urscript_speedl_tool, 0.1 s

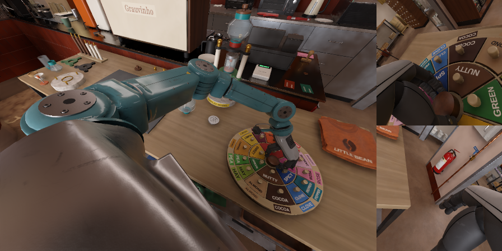R 490 320 -274, 0 100 0, 95 0 31, 96, tips 15 -12 123, 21 106 124, 4 106 125. L 347 486 206, 0 100 0, -59 0 80, 35, tips 15 -20 124, 23 -71 125, 6 -70 125. Base. Head 52 52. Camera 522, 0 78 62, 100 0 0

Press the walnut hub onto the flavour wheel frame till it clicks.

speedl(in_tool([0.000, 0.000, 0.000, 0.00, 0.00, 0.00]), a=5) # right
rq_move(0) # right
set_thumb([0.000, 0.000, 0.000]) # right
set_index([0.000, 0.000, 0.000]) # right
set_middle([0.000, 0.000, 0.000]) # right
speedl(in_tool([-0.004, 0.000, -0.035, 0.00, 0.00, 0.00]), a=5) # left
rq_move(200) # left
set_thumb([0.000, 0.000, 0.000]) # left
set_index([0.000, 0.000, 0.000]) # left
set_middle([0.000, 0.000, 0.000]) # left
set_base([0.000, 0.000, 0.00])
set_head([0.00, 0.00])
